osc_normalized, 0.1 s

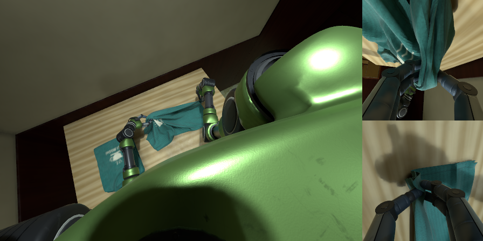R 442 -448 92, -22 1 -97, -97 6 22, 0, tips 0 -8 144, 12 4 146, -12 5 146. L 482 -4 145, 8 -74 -67, 99 11 -1, 6, tips 0 19 145, 12 -4 146, -12 -4 147. Base. Camera 81 -30 975, 31 -19 -93, -52 -85 0

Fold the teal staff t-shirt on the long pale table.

[0.000, 0.000, 0.000, 0.000, 0.000, 0.000, 1.00, 0.000, 0.000, 0.000, 0.000, 0.000, 0.000, 0.000, 0.000, 0.000, 0.002, -0.004, 0.007, 0.000, 0.000, 0.000, 1.00, 0.000, 0.000, 0.000, 0.000, 0.000, 0.000, 0.000, 0.000, 0.000, 0.000, 0.000, 0.000]
